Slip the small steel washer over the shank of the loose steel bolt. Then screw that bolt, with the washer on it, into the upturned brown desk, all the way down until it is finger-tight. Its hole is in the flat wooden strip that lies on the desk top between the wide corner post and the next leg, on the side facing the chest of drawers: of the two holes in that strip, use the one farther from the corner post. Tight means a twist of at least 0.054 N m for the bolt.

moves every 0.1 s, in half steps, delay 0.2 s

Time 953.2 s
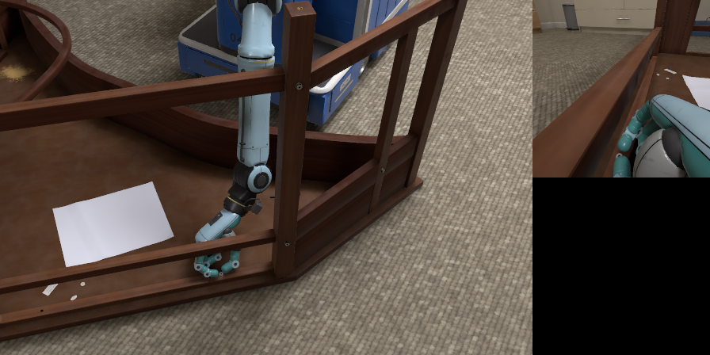C547 R478814460516584448405500470004t518540627i522570631m508554575r488550568l474549562e498674555

Rt501501500m500500507r500499506l501498504
Rm500499506
Rr500501504
Rm500499502l500500502
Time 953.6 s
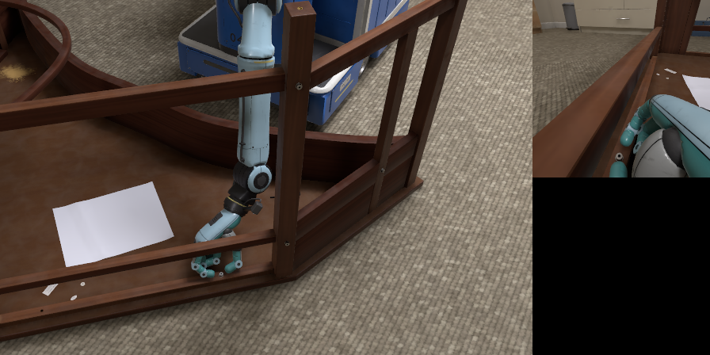C547 R478814460516584448405500470013t520534628i521577630m508553585r489547575l475546567e498674555

R500496500
R500492500500498500500l500500502
R500484500499496498500l500501501
R500478503497494500500l500501501
R496478514497494500500
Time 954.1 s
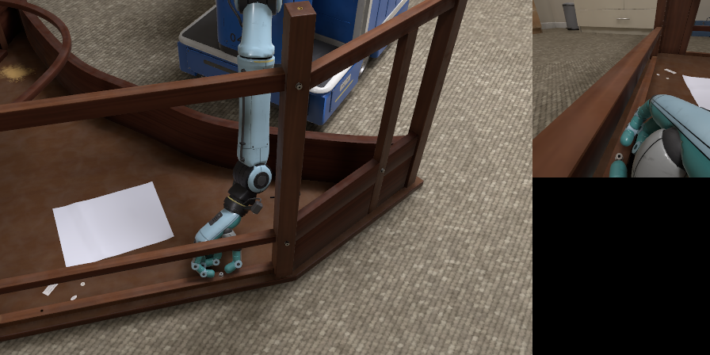C547 R478814460516584448405500470012t520535628i521577630m508551588r489548578l475546570e498673555

R491482533
R485488555
R482486571502500499500
R480480577506500501500
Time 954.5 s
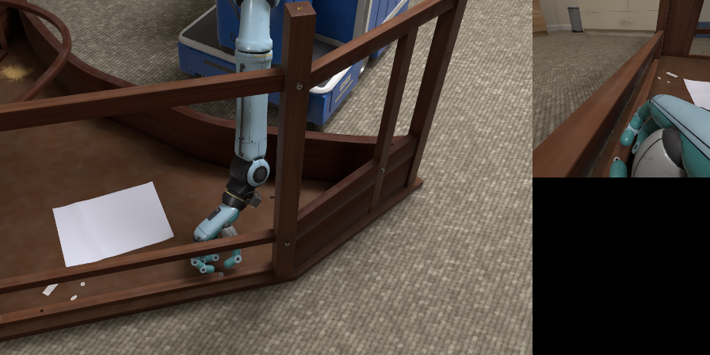C547 R477810462518583447406499467012t520535628i521577630m508551588r489548578l474547571e497669555

R479468576510500503500
R482462573511500504500
R483462565511500504500
R487468554510500503500
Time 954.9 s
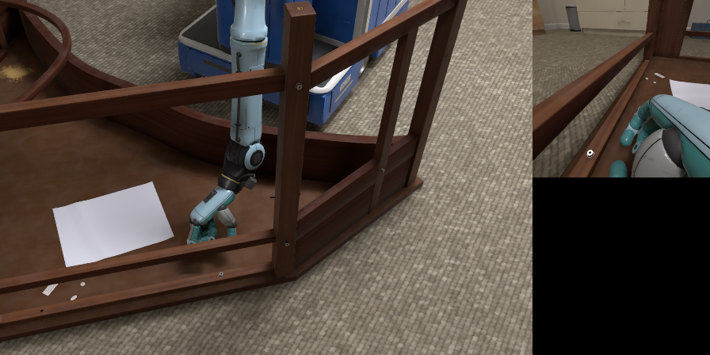C547 R474807475518584449406500467012t520535628i521577630m508551588r489548578l474547571e495660556

R490474542510500503500
R494482528
R497490515
hold
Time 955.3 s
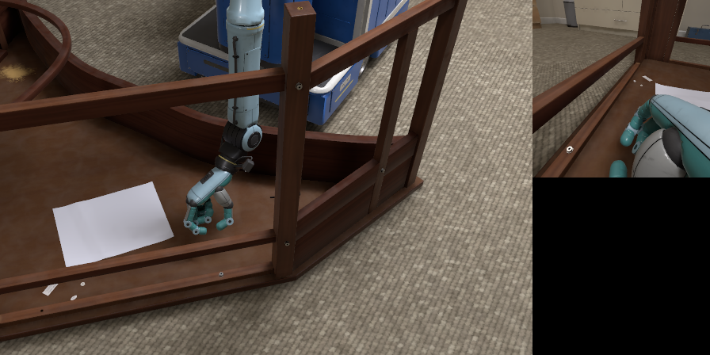C547 R471801485516587454406500467012t520535628i521577630m508551588r489548578l474547571e493649555

hold
hold
hold
R500500500
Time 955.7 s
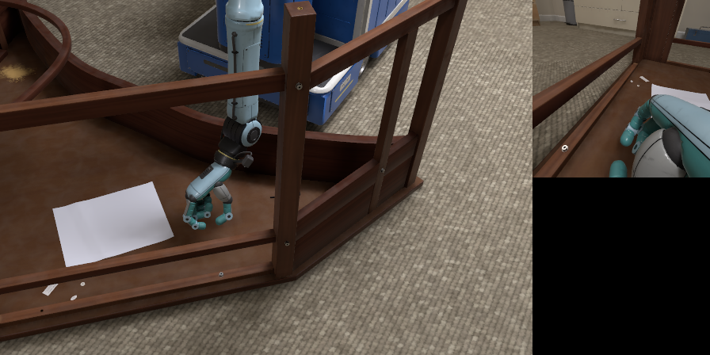C547 R471800487516588456406500467012t520535628i521577630m508551588r489548578l474547571e492647555

hold
hold
hold
hold
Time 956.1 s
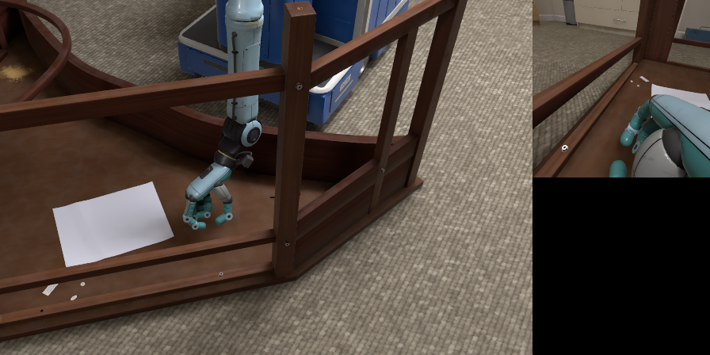C547 R471800487516588456406500467012t520535628i521577630m508551588r489548578l474547571e492647555

hold
hold
hold
hold
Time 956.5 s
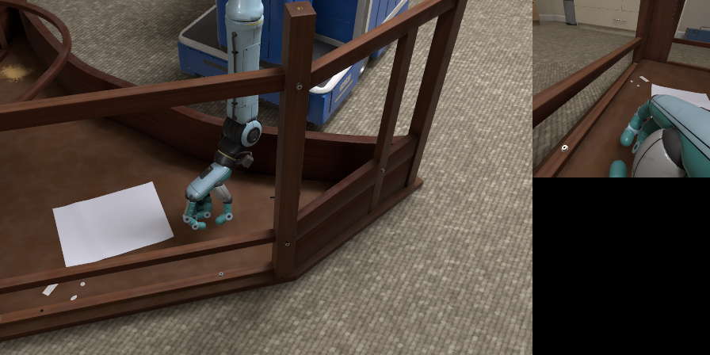C547 R471800487516588456406500467012t520535628i521577630m508551588r489548578l474547571e492647555

done
